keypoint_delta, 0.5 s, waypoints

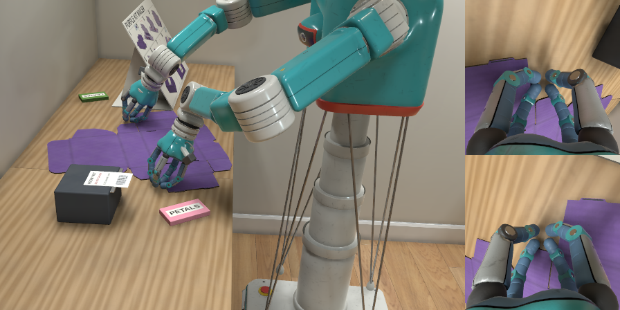R -267 616 1453, -50 85 17, 77 52 -37, 13, tips 0 -15 123, 15 0 123, 0 12 123, -15 0 123. L -135 619 1081, -40 91 -15, -36 -30 -88, 12, tips 0 14 123, 12 0 122, 0 -11 122, -14 0 123. Base. Camera 1433, 3 45 89, 100 -6 0

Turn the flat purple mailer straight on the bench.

R536500517498495518514507504t500500500i500500500m500512503r500500500 L508501509491497500506503517t500500500i511500505m500489504r500500500 B500500500
